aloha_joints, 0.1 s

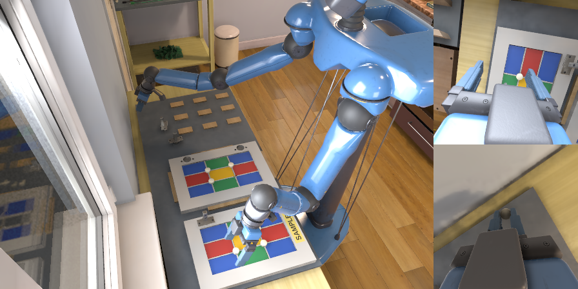R joints 23 53 44 0 -72 0, 748 -499 65, 39 -16 -91, -39 -92 0, 22. L joints 22 18 122 0 -113 -22, 528 399 147, 42 17 -89, 4 -98 -17, 94. Torso joints 616. Base. Camera 701 870 1152, -17 -67 -72, -96 26 -1
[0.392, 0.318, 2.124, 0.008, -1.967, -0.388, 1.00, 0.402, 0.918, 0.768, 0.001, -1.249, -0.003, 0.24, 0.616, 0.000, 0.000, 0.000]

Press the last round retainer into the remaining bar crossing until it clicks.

[0.393, 0.318, 2.123, 0.008, -1.967, -0.388, 1.00, 0.382, 0.845, 1.028, 0.007, -1.446, -0.018, 0.00, 0.615, 0.000, 0.000, 0.000]
